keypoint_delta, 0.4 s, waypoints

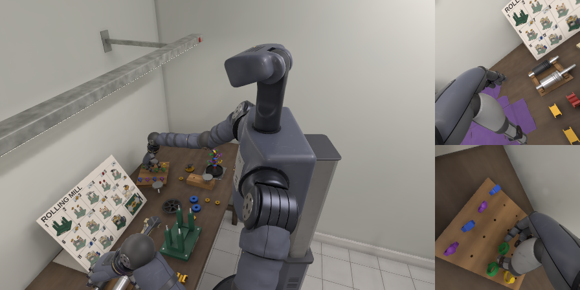R -353 935 1161, 36 92 17, -93 37 -1, 15, tips 14 26 124, 16 69 125, 6 43 74, -10 40 66, -21 39 60. L -266 692 382, 0 100 0, 96 0 -30, 96, tips 15 12 123, 21 -106 124, 4 -106 125, -13 -107 122, -28 -104 102. Base. Camera 981, 0 55 84, 100 -1 0

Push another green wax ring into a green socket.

R500500501494502498505498499t501504500i500496500m500500500r500500500l499501499 L500500499499501503499500502 B500500500
